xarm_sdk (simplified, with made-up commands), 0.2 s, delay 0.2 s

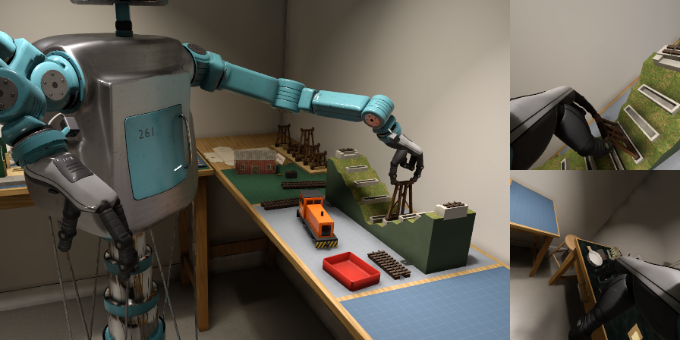R 372 -429 307, 0 0 -100, 100 0 0, 96, tips 15 -12 123, 21 106 124, 4 106 125. L 607 472 179, -1 1 -100, -67 -74 0, 37, tips 15 -11 124, 15 -81 125, 6 -45 63. Base. Camera 804 -801 608, -44 84 -32, 88 47 2
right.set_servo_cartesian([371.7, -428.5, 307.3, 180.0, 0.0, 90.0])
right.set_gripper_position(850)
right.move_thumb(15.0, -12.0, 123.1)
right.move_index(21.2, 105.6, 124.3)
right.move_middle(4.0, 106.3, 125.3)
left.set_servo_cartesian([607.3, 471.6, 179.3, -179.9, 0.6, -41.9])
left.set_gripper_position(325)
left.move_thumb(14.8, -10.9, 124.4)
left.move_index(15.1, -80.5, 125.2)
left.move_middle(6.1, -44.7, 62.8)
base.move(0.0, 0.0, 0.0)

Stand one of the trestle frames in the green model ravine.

left.set_servo_cartesian([607.3, 471.6, 173.0, -179.9, 0.6, -41.9])
left.set_gripper_position(298)
left.move_thumb(14.8, -9.9, 124.4)
left.move_index(15.1, -79.5, 125.2)
left.move_middle(6.1, -44.7, 62.7)
base.move(0.0, 0.2, 0.0)
